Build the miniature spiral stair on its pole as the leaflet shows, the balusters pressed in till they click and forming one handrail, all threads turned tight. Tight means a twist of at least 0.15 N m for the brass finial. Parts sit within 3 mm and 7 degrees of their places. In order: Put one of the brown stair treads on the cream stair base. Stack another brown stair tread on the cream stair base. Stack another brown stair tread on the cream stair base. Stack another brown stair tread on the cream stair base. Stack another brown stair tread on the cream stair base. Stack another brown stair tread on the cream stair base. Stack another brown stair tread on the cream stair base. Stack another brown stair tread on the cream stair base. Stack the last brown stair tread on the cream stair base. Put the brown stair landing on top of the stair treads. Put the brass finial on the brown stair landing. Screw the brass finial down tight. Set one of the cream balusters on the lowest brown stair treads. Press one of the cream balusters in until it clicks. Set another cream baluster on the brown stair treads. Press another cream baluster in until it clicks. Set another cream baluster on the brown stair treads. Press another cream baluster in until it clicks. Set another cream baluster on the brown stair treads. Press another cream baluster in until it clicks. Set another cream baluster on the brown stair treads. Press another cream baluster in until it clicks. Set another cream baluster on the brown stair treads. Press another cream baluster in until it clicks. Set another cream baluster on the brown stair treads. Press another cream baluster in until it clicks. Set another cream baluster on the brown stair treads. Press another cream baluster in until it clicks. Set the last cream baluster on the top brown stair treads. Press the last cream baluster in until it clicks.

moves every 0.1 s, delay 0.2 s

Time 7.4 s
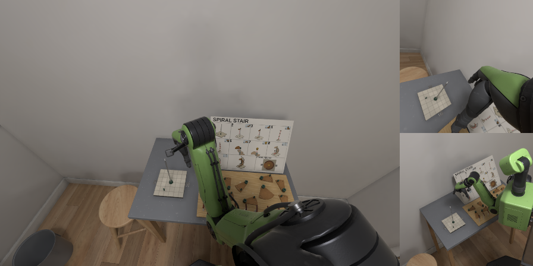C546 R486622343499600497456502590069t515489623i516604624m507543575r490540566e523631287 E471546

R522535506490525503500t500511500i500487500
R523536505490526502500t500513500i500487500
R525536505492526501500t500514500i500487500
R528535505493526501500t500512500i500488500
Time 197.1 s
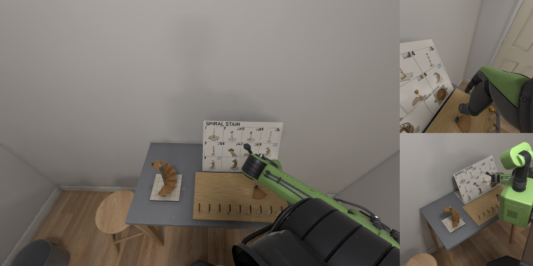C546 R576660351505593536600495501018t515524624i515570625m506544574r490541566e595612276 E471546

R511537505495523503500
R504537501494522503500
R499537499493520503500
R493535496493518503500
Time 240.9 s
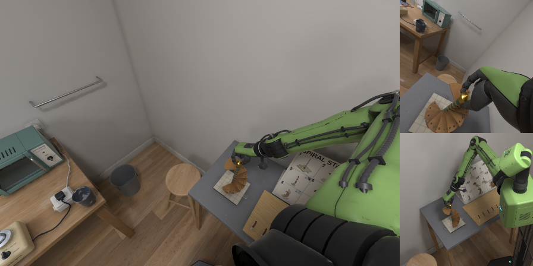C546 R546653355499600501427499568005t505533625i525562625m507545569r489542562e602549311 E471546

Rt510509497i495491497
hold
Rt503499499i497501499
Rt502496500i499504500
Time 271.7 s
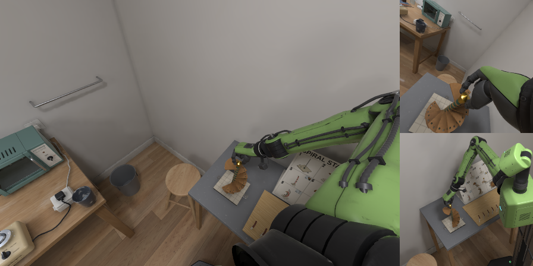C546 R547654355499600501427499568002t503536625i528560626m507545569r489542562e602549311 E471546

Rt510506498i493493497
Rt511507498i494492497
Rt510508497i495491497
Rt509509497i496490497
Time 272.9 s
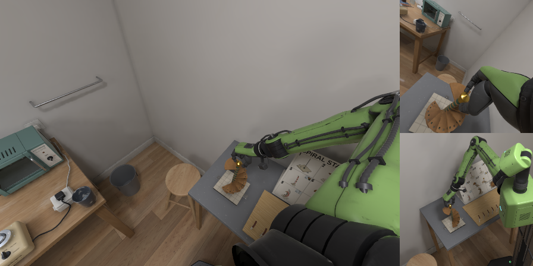C546 R547654355499600501427499568016t511526624i520568625m507545569r489542562e602549311 E471546

Rt499509500i501491499
Rt507510499i496490498
Rt509510499i494490498
Rt508505500i495492498
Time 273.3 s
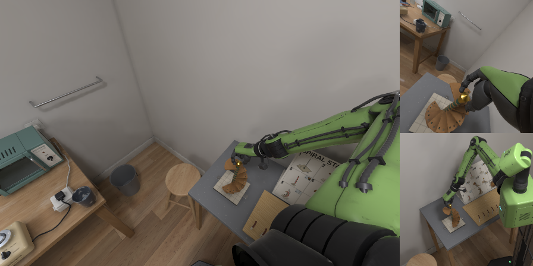C546 R547654355499600501427499568001t502536625i530559625m507545569r489542562e602549311 E471546

Rt508505499i495493497
Rt509505499i495493497
Rt510505498i494494497
Rt510506498i493493497
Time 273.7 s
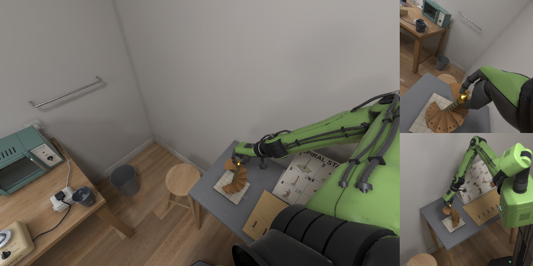C546 R547654355499600501427499568003t504535625i527560625m507545569r489542562e602549311 E471546

Rt511506498i493493497
Rt510508498i494492497
Rt509509497i495491497
Rt507510497
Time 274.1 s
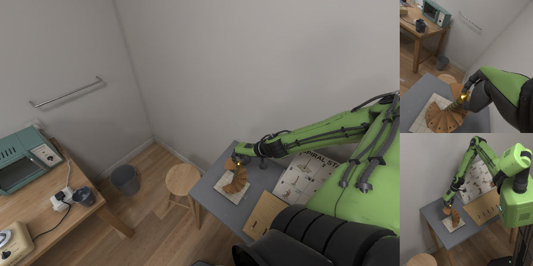C546 R547654355499600501427499568009t510531625i520564626m507545569r489542562e602549311 E471546

Rt503498499i498501499
Rt501495500i500504500
Rt499495500
Rt494497500i505502500
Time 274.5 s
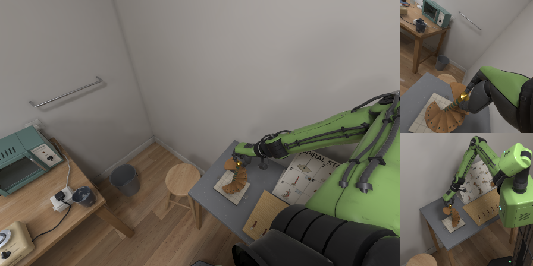C546 R547654355499600501427499568012t515529624i515566625m507545569r489542562e602549311 E471546

Rt489502500i511498500
Rt485506500i514494500
Rt489508500i511493500
Rt496508500i504492499
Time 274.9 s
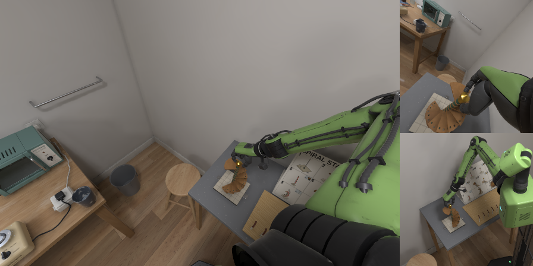C546 R547654355499600501427499568015t508526625i523567625m507545569r489542562e602549311 E471546

Rt504510499i497491498
Rt508511499i494490497
Rt509506500
Ri495493498
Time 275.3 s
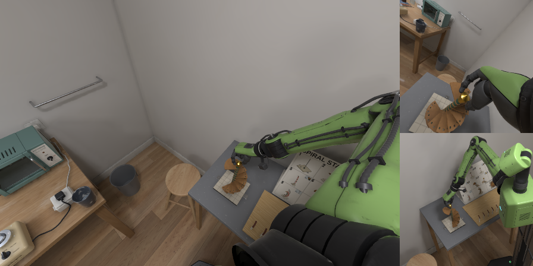C546 R547654355499600501427499568001t502536624i529559625m507545569r489542562e602549311 E471546

Rt509505499i495493498
Rt509505498i494493497
Rt510505498i494493497
Rt510506498i493492497
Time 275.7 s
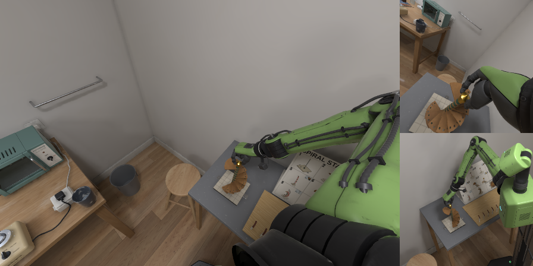C546 R547654355499600501427499568004t504534625i527561625m507545569r489542562e602549312 E471546

Rt510507498i494492497
Rt510509497i495491497
Ri497490497
Rt503499499i497500499
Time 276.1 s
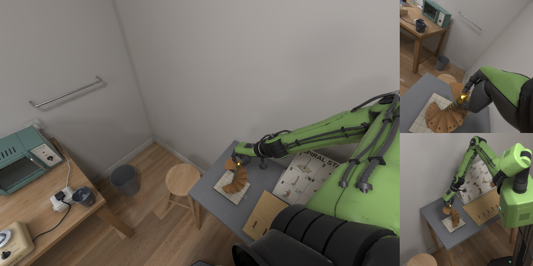C546 R547654355499600501427499568009t511530625i519564625m507545569r489542562e602549311 E471546

Rt502496500i499503500
Rt501495500i500504500
Rt497497500i503503500
Rt491500500i509500500
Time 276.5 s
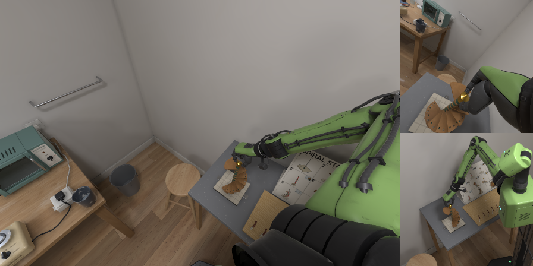C546 R547654355499600501427499568014t515527624i515567625m507545569r489542562e602549311 E471546

Rt486504500i513496500
Rt486507500i513493500
Rt493508500i507492499
Rt501509499i500491498
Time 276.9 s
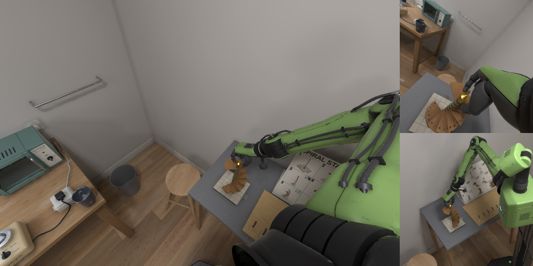C546 R547654355499600501427499568012t502528625i528565625m507545569r489542562e602549311 E471546

Rt507511499i494490498
Rt508510499i494490498
Rt508505500i495492498
Rt509505499i496493497
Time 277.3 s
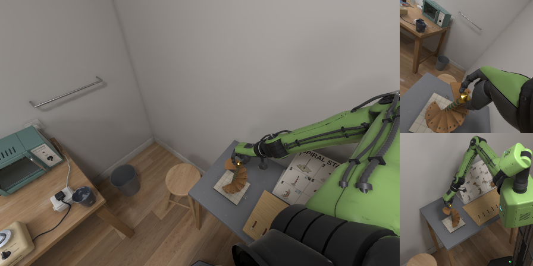C546 R547654355499600501427499568001t502536624i528559625m507545569r489542562e602549311 E471546

Rt510505499i495494497
Rt510505498i493494497
Rt511506498i493493497
Rt511507498i493492497
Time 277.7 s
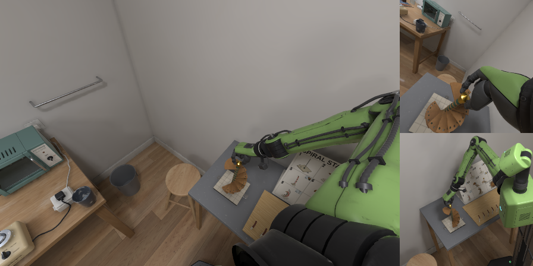C546 R547654355499600501427499568004t505534624i527561625m507545569r489542562e602549311 E471546

Rt510508498i494491497
Rt509509497
Ri498490497
Rt502498499i499502499
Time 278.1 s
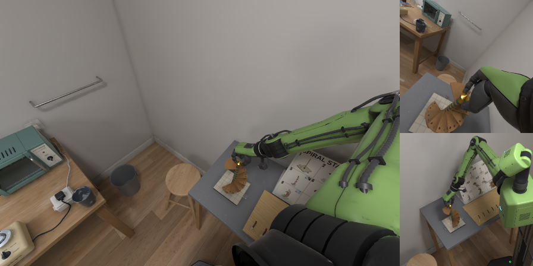C546 R547654355499600501427499568010t513530625i517564625m507545569r489542562e602549311 E471546

R500500499t500495500i499504500
Rt498495500i501504500
Rt493498500i506501500
Rt488502500i512497500
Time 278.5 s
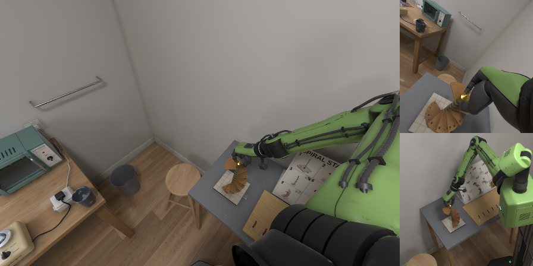C546 R547654355499600501427499568014t515527624i515567625m507545569r489542562e602549311 E471546

Rt486507500i514494500
Rt490508500i510493500
Rt497509500i502492499
Rt505510499i496490498
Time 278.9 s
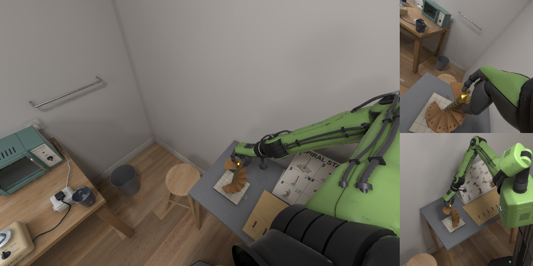C546 R547654355499600501427499568009t501530625i530563625m507545569r489542562e602549311 E471546

Rt508510499i494489497
Rt509505500i495492498
Ri495493498
Rt509504499i495493497
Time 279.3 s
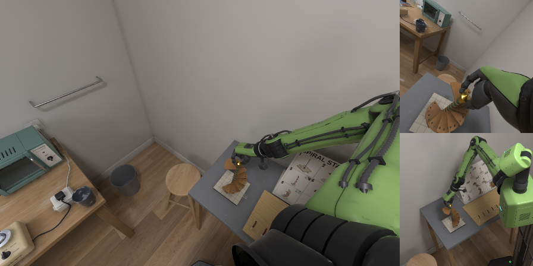C546 R547654355499600501427499568001t502536624i529559625m507545569r489542562e602549311 E471546

Rt509505498i494493497
Rt510505498i493493497
Rt510506498i493492497
Rt510507498i494492497
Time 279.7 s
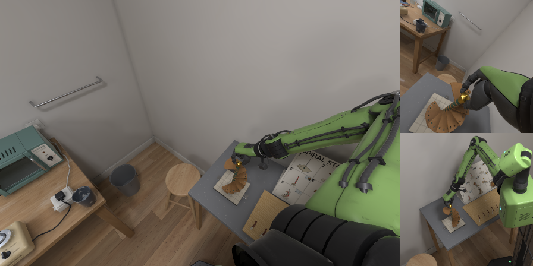C546 R547654355499600501427499568005t506533624i525562625m507545569r489542562e602549311 E471546

Rt509509497i495491496
Rt508510497i497490497
Rt503499500i497500500
Rt501495500i499503500
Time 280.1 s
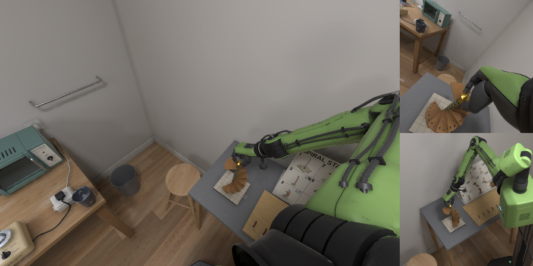C546 R547654355499600501427499568010t513530625i516565625m507545569r489542562e602549311 E471546

Ri500504500
Rt496497499i505502499
Rt490501500i510499500
Rt486505500i514495500
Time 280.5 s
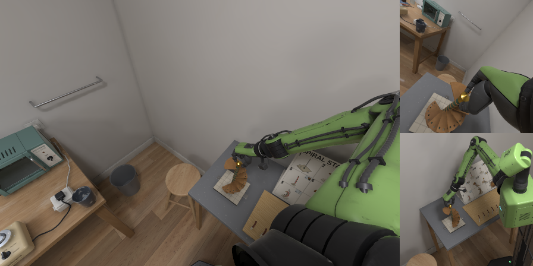C546 R547654355499600501427499568016t515526625i515568625m507545569r489542562e602549311 E471546

Rt487507500i512493500
Rt494508500i505492499
Rt502509499i498491498
Rt508511499i495490498
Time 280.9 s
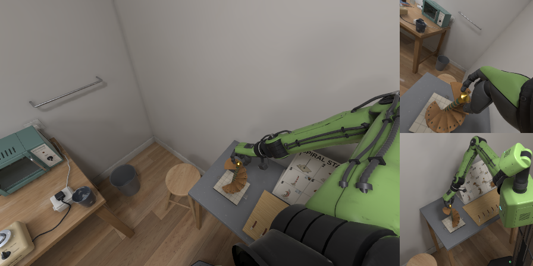C546 R547654355499600501427499568009t500531624i530563625m507545569r489542562e602549311 E471546

Rt509507500i494491498
Rt508505500i495492498
Rt508505499i495493497
Rt509505499i495493497
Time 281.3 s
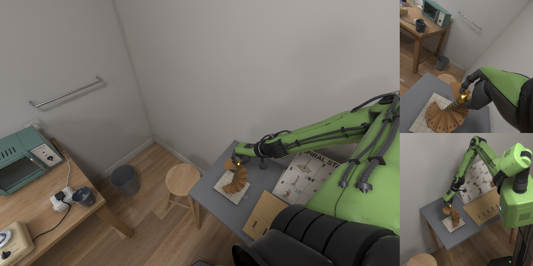C546 R547654355499600501427499568002t503536625i528560625m507545569r489542562e602549311 E471546

Rt510505498i494493497
Rt511506498i494493497
Rt511507498i493492497
Rt510508498i494491497
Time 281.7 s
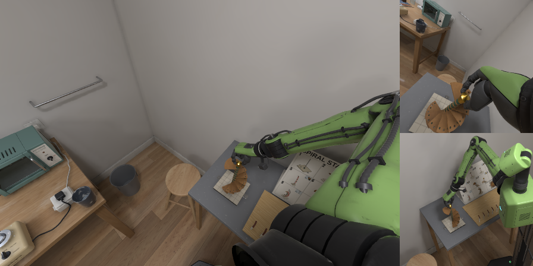C546 R547654355499600501427499568006t506533624i524562625m507545569r489542562e602549311 E471546

Rt509509497
Rt504499499i497500499
Rt503497499i499502499
Rt502495500i499504500
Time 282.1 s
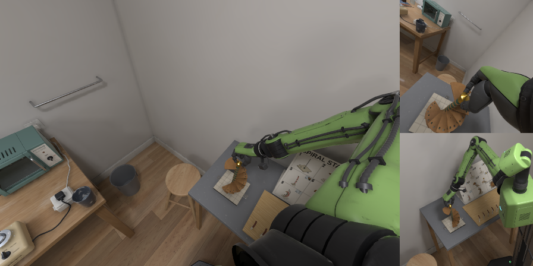C546 R547654355499600501427499568010t514530625i516565625m507545569r489542562e602549311 E471546

Rt499496500i502503500
Rt492499500i507500500
Rt486503500i512496500
Rt485507500i513493500
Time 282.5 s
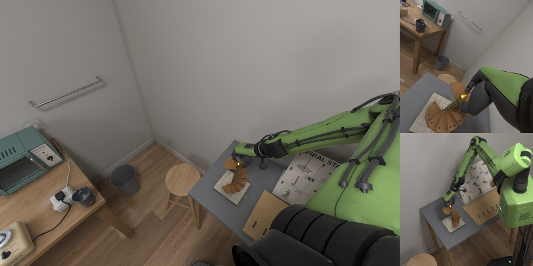C546 R547654355499600501427499568016t513525624i518569625m507545569r489542562e602549311 E471546

Rt491508500i508493500
Rt500509500i502492499
Rt507510499i496490498
Rt508510499i494489497
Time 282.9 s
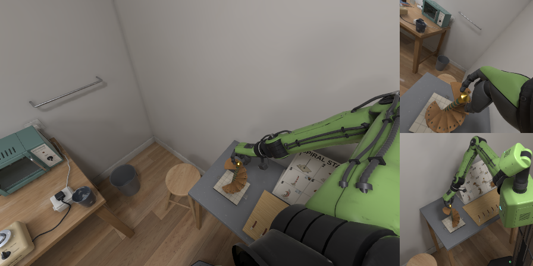C546 R547654355499600501427499568006t499532624i530562625m507545569r489542562e602549311 E471546

Rt508505500i495492498
Ri495493497
Rt509505499i495493497
Rt510505498i494494497
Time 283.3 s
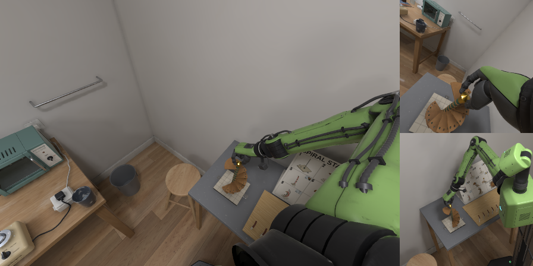C546 R547654355499600501427499568002t503536624i528559625m507545569r489542562e602549311 E471546

Rt511505498i493493497
Rt511506498i493492497
Rt511507498i494491497
Ri495491497
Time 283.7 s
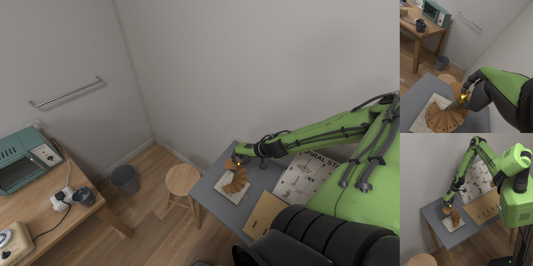C546 R547654355499600501427499568007t507532624i523563626m507545569r489542562e602549311 E471546

Rt508509497
Rt503498499i497501499
Rt502495500i499504500
Ri500504500
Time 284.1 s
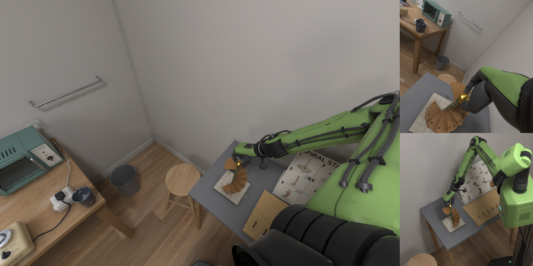C546 R547654355499600501427499568010t514530625i516565625m507545569r489542562e602549311 E471546

Rt495497500i505502500
Rt489501500i511498500
Rt485506500i514494500
Rt489508500i511492500
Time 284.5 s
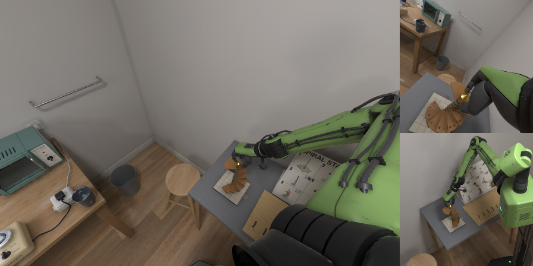C546 R547654355499600501427499568016t510526624i520568625m507545569r489542562e602549311 E471546

Rt496509500i504492499
Rt504510499i497491498
Rt508510499i494490497
Rt509506500
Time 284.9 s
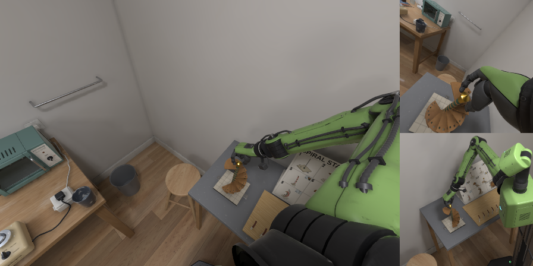C546 R547654355499600501427499568004t500534625i531560625m507545569r489542562e602549311 E471546

Ri495493498
Rt509504499
Rt509504498i494493497
Rt510505498i493493497
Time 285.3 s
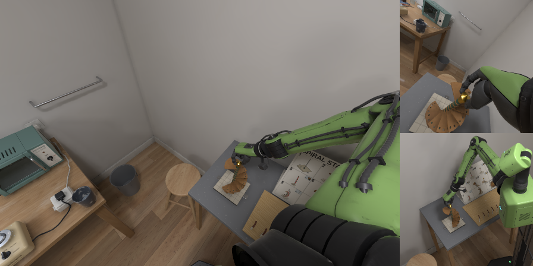C546 R547654355499600501427499568002t503535625i527560625m507545569r489542562e602549311 E471546

Rt511505498i493493497
Rt511507498i494492497
Rt511508498i495491497
Rt510509498
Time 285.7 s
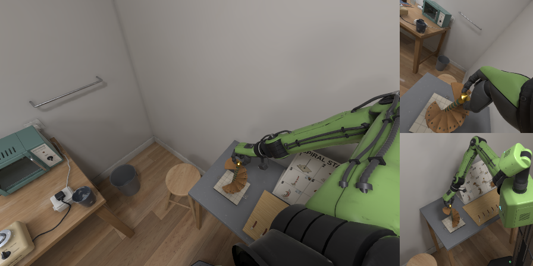C546 R547654355499600501427499568008t507532624i521563626m507545569r489542562e602549311 E471546

Rt505498500i496500499
Rt504496500i498503500
Rt502495500i499504500
Rt498497500i503502500
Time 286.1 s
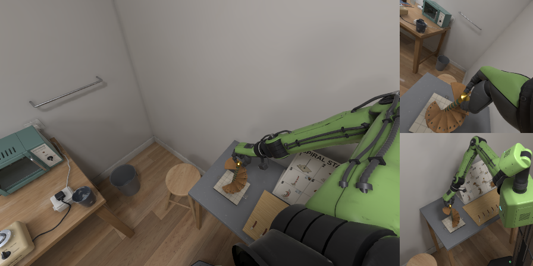C546 R547654355499600501427499568011t514529625i516566625m507545569r489542562e602549311 E471546

Rt491500500i509500500
Rt486504500i513496500
Rt486507500i513493500
Rt493508499i507492499
